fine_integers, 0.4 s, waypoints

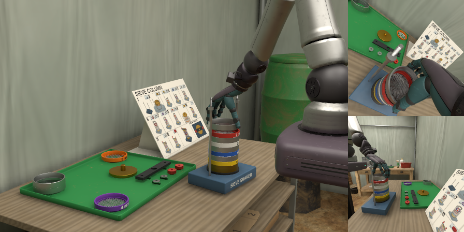R 428 -215 208, -3 -2 -100, 98 -18 -3, 96, tips 14 -11 123, 21 101 125, 4 101 125, -12 96 122, -28 93 108. Base. Camera -113 1058 551, 48 -84 -23, -87 -50 0
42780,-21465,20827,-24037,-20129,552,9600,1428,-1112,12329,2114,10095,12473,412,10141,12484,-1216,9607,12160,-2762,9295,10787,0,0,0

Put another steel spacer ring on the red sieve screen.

42746,-21414,19558,-24042,-20113,651,8216,1398,4166,12459,2055,7495,12716,375,8184,12432,-1233,8948,12214,-2757,9292,10811,-8,6,-1
